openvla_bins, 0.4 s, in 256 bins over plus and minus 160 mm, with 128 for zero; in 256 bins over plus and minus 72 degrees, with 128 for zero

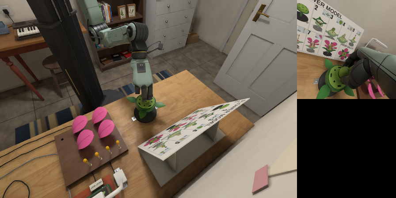R -14 -26 639, -2 63 78, 13 77 -62, 29, tips 20 32 148, 31 81 149, 8 80 149, -13 52 68. Base. Camera 1470, 4 -63 -78

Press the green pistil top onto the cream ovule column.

128 131 132 128 128 128 31 128 128 128 128 128 128 128 128 128 128 128 128 128 128 128
